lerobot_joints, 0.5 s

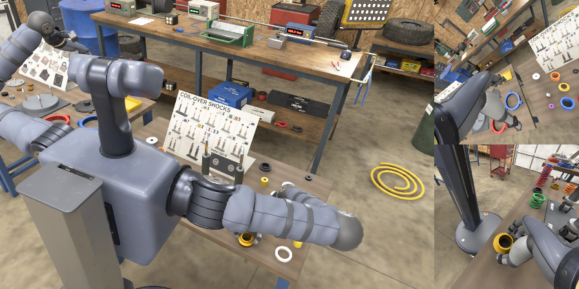R joints 58 69 -92 101 120 -68 -69, 304 -279 778, -45 -3 -89, -6 100 0, 33, tips 15 14 124, 15 80 125, 6 44 66, -10 40 59, -21 40 53. L joints 10 95 31 108 95 -92 20, 414 449 1206, 0 0 -100, -100 0 0, 96, tips 15 12 123, 21 -106 124, 4 -106 125, -13 -107 122, -28 -104 102. Torso joints 670. Base. Camera -372 -400 1687, 75 29 -60, 39 -92 5
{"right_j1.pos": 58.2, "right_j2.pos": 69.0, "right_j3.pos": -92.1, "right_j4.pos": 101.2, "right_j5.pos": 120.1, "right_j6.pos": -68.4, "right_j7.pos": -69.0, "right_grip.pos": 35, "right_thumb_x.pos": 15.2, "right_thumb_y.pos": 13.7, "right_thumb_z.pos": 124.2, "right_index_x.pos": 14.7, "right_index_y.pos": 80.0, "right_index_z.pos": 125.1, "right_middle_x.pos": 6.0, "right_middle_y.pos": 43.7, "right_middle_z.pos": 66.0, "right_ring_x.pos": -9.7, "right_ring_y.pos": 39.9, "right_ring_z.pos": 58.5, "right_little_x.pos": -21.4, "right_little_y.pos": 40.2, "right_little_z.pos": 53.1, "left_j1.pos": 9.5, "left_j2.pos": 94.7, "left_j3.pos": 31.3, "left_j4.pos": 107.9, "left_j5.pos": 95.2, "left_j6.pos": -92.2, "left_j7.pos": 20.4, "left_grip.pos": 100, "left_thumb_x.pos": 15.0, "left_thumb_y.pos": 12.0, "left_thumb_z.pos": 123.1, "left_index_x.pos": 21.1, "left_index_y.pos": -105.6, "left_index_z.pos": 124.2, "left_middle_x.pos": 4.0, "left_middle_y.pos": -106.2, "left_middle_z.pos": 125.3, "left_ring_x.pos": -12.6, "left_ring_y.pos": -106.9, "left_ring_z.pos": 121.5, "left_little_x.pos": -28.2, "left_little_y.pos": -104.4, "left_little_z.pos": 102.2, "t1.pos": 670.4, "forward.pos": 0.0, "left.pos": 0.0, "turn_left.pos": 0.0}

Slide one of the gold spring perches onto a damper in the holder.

{"right_j1.pos": 65.2, "right_j2.pos": 74.0, "right_j3.pos": -88.3, "right_j4.pos": 108.8, "right_j5.pos": 122.6, "right_j6.pos": -75.2, "right_j7.pos": -61.5, "right_grip.pos": 19, "right_thumb_x.pos": 16.0, "right_thumb_y.pos": 29.3, "right_thumb_z.pos": 122.3, "right_index_x.pos": 16.1, "right_index_y.pos": 65.5, "right_index_z.pos": 123.3, "right_middle_x.pos": 6.7, "right_middle_y.pos": 44.7, "right_middle_z.pos": 62.4, "right_ring_x.pos": -9.7, "right_ring_y.pos": 40.9, "right_ring_z.pos": 57.3, "right_little_x.pos": -21.4, "right_little_y.pos": 41.1, "right_little_z.pos": 51.7, "left_j1.pos": 9.5, "left_j2.pos": 94.5, "left_j3.pos": 31.2, "left_j4.pos": 108.1, "left_j5.pos": 95.0, "left_j6.pos": -92.3, "left_j7.pos": 20.4, "left_grip.pos": 100, "left_thumb_x.pos": 15.0, "left_thumb_y.pos": 12.0, "left_thumb_z.pos": 123.1, "left_index_x.pos": 21.1, "left_index_y.pos": -105.6, "left_index_z.pos": 124.2, "left_middle_x.pos": 4.0, "left_middle_y.pos": -106.2, "left_middle_z.pos": 125.3, "left_ring_x.pos": -12.6, "left_ring_y.pos": -106.9, "left_ring_z.pos": 121.5, "left_little_x.pos": -28.2, "left_little_y.pos": -104.4, "left_little_z.pos": 102.2, "t1.pos": 671.7, "forward.pos": 0.2, "left.pos": 0.0, "turn_left.pos": 0.0}
